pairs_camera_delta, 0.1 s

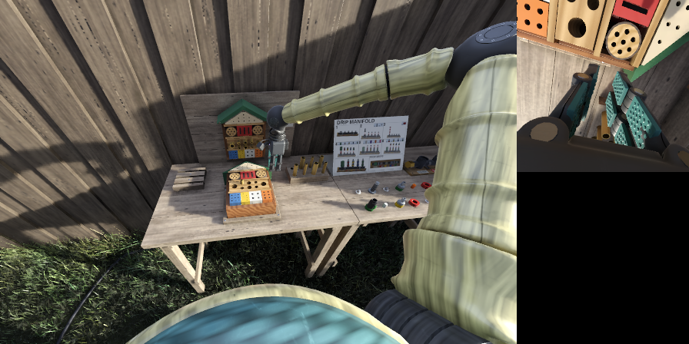R 73 -31 799, 0 74 68, -12 -67 73, 23. Base. Camera 669, 0 -74 -67

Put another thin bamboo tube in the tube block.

position x=+51 y=-13 z=+15 rotation rx=+0.0 ry=+0.3 rz=-0.3 grip=+2 | base forward=+0 left=+0 turn_left=+0.0
